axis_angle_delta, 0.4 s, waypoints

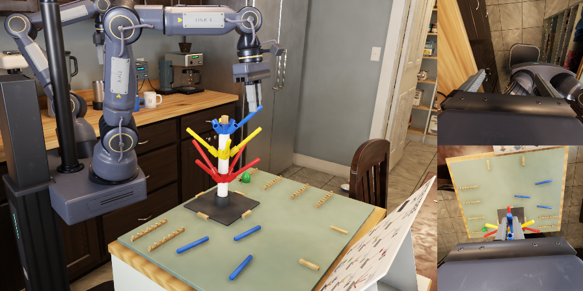R 302 -537 361, 4 -17 -99, -99 -16 -1, 10. L 250 250 407, 0 0 -100, 0 -100 0, 110. Base. Camera -404 -1168 580, 64 70 -33, 74 -67 2

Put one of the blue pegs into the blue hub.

right position: 0.6 1.4 -0.1; rotation: 0.95 0.26 -0.17 0.1; gripper: 0.0
left position: 0.0 0.0 0.0
base: 0.0 0.0 0.0
